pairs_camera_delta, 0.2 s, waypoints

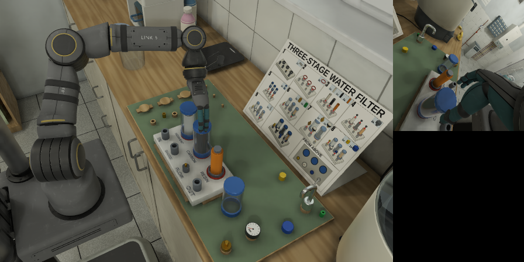R 15 -36 904, 1 69 73, 11 72 -68, 70, tips 12 -2 105, 18 81 105, 3 81 105. Base. Camera 822, -1 -69 -72

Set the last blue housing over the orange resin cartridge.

position x=+0 y=-5 z=-6 rotation rx=+0.0 ry=+0.0 rz=+0.1 grip=+1 thumb thumb_x=+0 thumb_y=+0 thumb_z=+0 index index_x=+1 index_y=+0 index_z=+0 middle middle_x=+0 middle_y=+1 middle_z=+0
